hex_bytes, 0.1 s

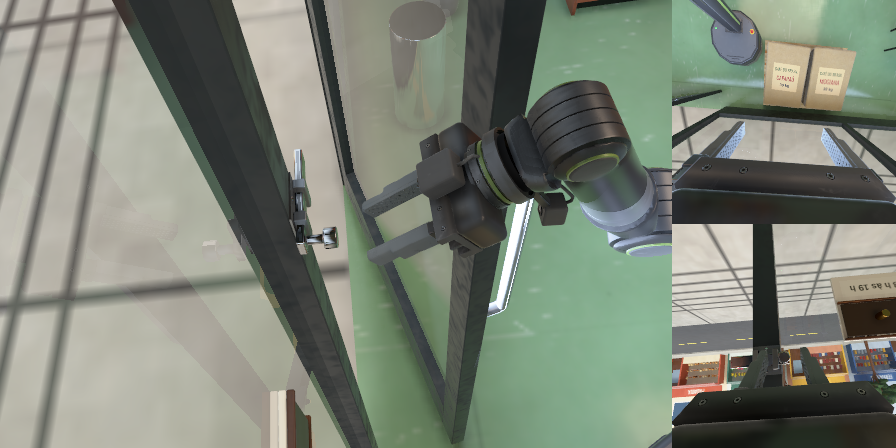R -26 551 325, -82 56 -6, 7 0 -100, 46. L 383 549 -428, 0 100 0, 5 0 -100, 110. Camera 2058, -11 85 52, 99 13 0

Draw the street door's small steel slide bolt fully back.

7B37F57C97EF7D580595D800800800800800800000
